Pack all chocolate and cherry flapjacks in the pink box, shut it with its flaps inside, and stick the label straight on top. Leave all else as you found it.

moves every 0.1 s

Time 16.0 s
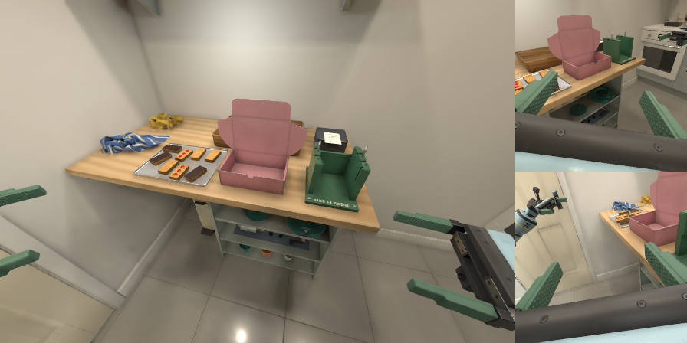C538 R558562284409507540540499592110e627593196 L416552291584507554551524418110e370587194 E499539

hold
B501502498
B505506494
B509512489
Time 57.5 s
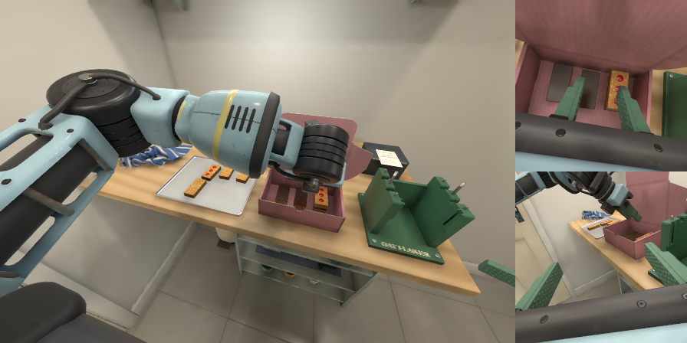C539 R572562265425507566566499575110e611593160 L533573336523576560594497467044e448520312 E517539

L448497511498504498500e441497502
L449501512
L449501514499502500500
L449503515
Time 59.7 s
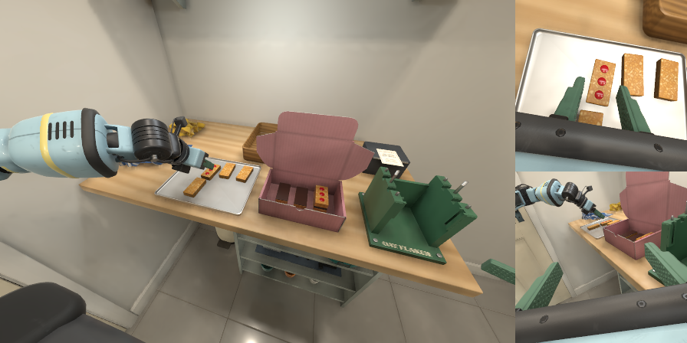C539 R572561264425507566566499575110e611593160 L458584365523576561593500464044e379532293 E517539

L505514510
L505513510500501499500
L504510508
L503507506501501500500
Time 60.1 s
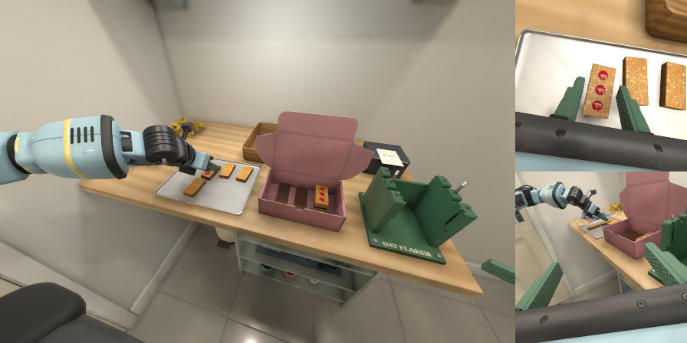C539 R572561264425507566566499575110e611593160 L460589369525576561593500463044e382534295 E517539

L502506505
L502505504
L502505504
L501505504
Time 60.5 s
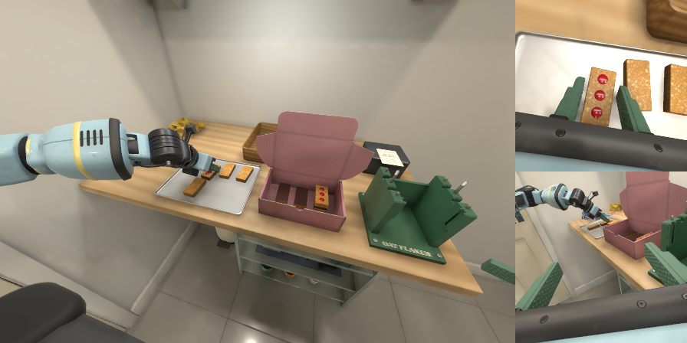C539 R572561264425507566566499575110e611593160 L461591371525575561593500462044e384535297 E517539

L501505504e504498503
L501505503
L501502502
L500502501
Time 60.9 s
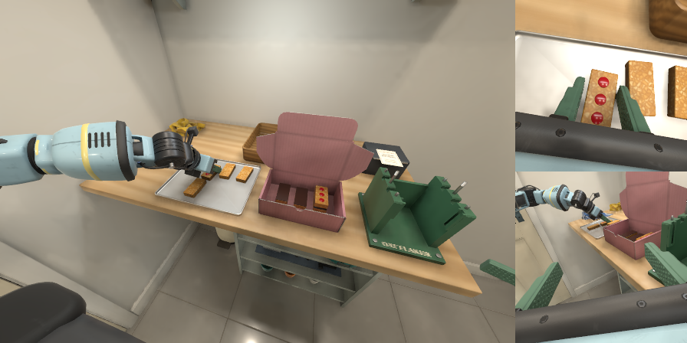C539 R572562264425507566566499575110e611593160 L461594372525575561593500462044e385535298 E517539

hold
L500500500500500500497
L500499500500500500496
hold
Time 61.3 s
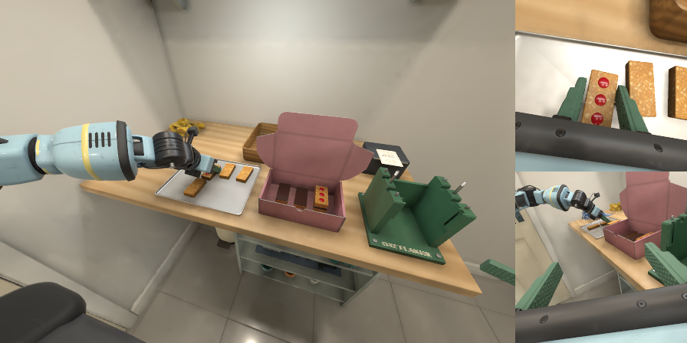C539 R572562264425507566566499575110e611593160 L461594372525575561593500462040e385535298 E517539

L500500500500500500497
hold
L500500500500500500497
hold
hold
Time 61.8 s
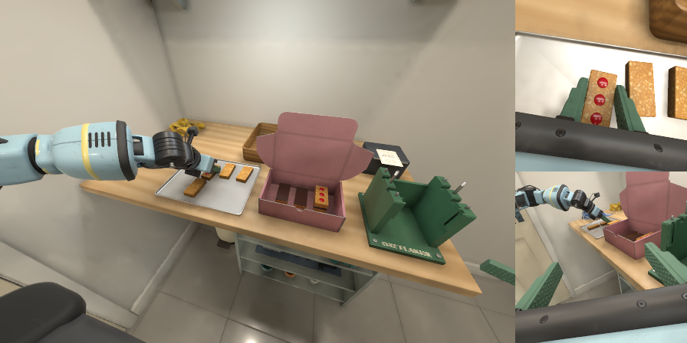C539 R572562264425507566566499575110e611593160 L461594372525575561593500462035e385535298 E517539

hold
hold
L500490500
L502480499
L508473494
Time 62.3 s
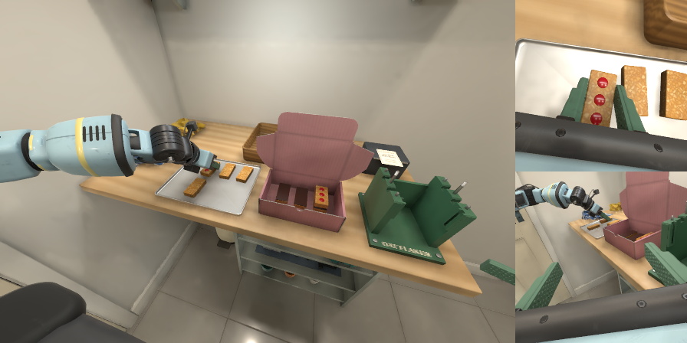C539 R572562264425507566566499575110e611593160 L462588372525575561593500462035e385534297 E517539

L515472488499499499500
L524471481498499499500e510485505
L531473477498499499500e515483508
L537478475498498499500e520484511
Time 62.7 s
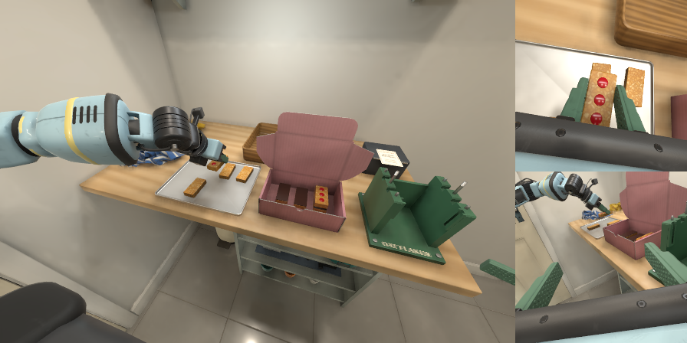C539 R572562265425507566566499575110e611593160 L473576363525576560593498464035e388528299 E517539

L540484474498498499500e524486513
L543488475498498500500e529487515
L544490477499498500500e536487516
L546493479500498500500e540489516
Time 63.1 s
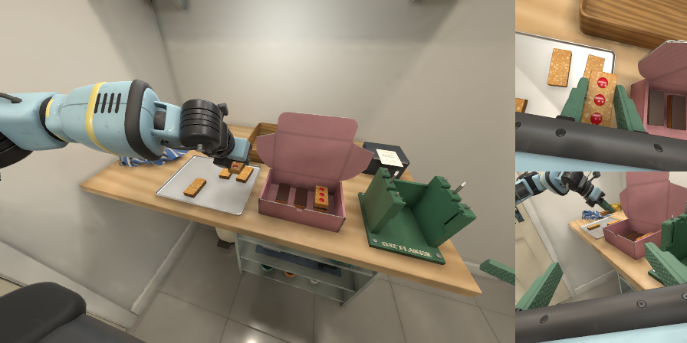C539 R572562265425507566566499575110e611593160 L491571353523577559594497467035e401522305 E517539

L546493480501498500500e543489514
L546496481501498501500e547492513
L546500482501498501500e548492510
L543508485501498501500
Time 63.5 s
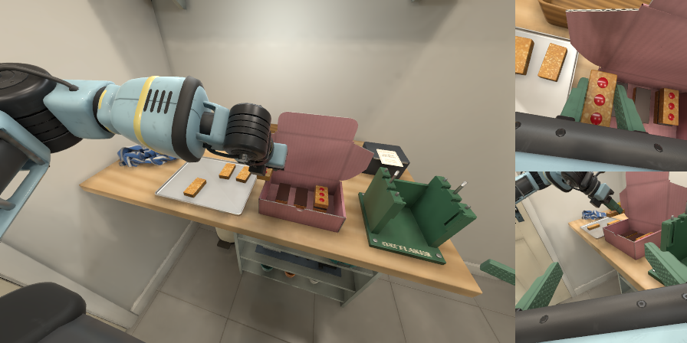C539 R572562264425507566566499575110e611593160 L511570345520576561595499470035e421518310 E517539

L537513487502498501500
L527513491
L517510495501499500500
L508506497
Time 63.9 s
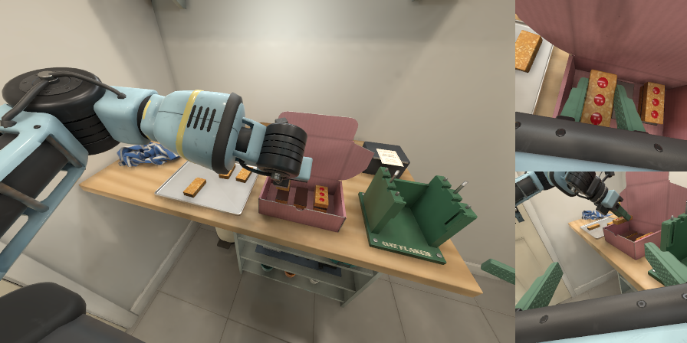C539 R572561264425507566566499575110e611593160 L521575342518575563596500472035e435520312 E517539

hold
hold
hold
L501509504
L501518508
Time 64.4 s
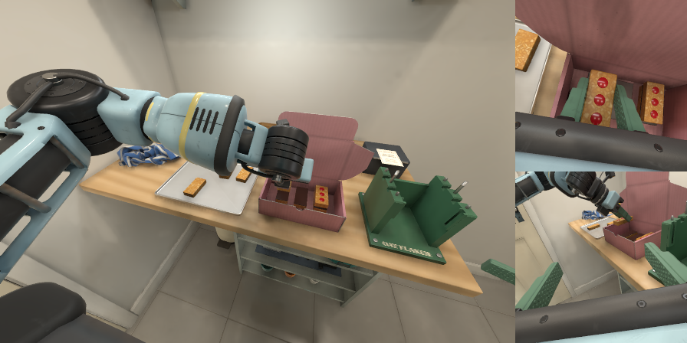C539 R572561264425507566566499575110e611593160 L521576342519575563596500472035e436521313 E517539

L501523509
L501522509e505510502
L501519506
L501513504
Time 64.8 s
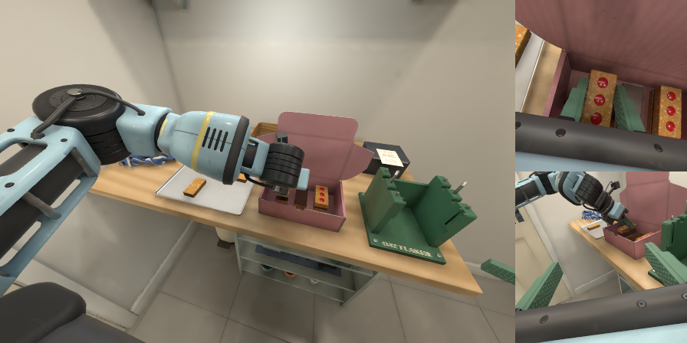C539 R572561264425507566566499575110e611593160 L522586346518575563596500472035e437526314 E517539

L500510502
L500509502500500500508
hold
L500502500
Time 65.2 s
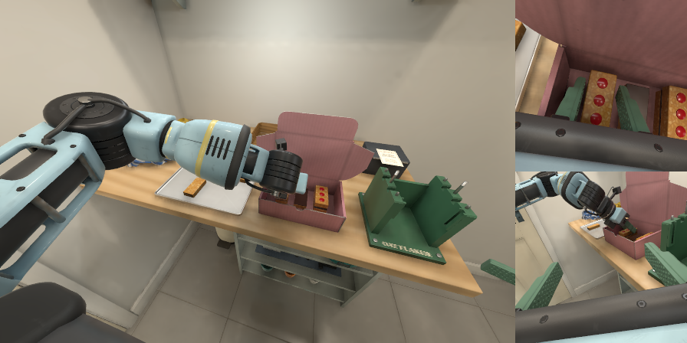C539 R572562264425507566566499575110e611593160 L522589347519575563596500472043e438528314 E517539

hold
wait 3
R501500502501501499500
R503499506503502498500
R506498510505503496500
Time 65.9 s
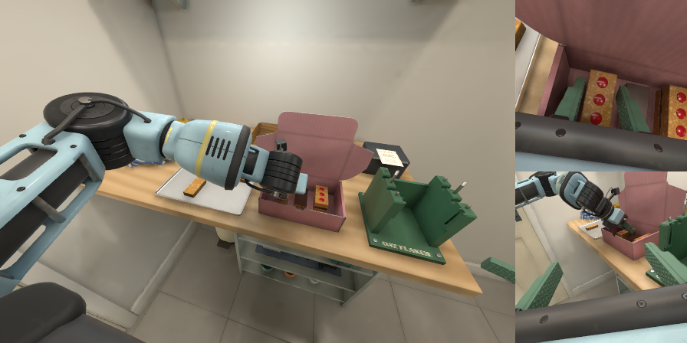C539 R573561266426507567567497574110e612593160 L522590346519575563596500472043e438528314 E517539

R509497514508505495500
R512497518510507493500
R514495521512508491500
R516493524514509489500
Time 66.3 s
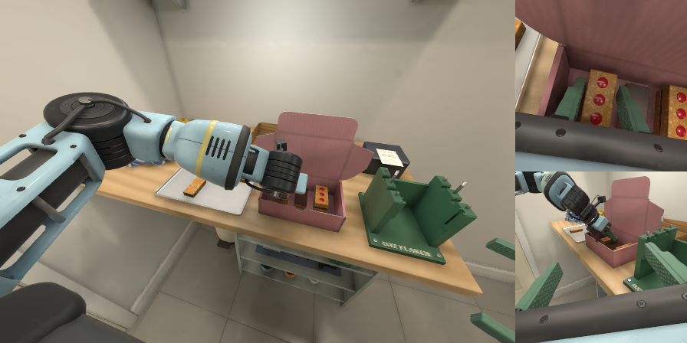C539 R577560273433504574572480566110e613594165 L522590346518575563596500472043e438528314 E517539

R518491527516511488500
R521489529517513486500
R523485530519514483500e506501518
R525482531521515481500e507500520
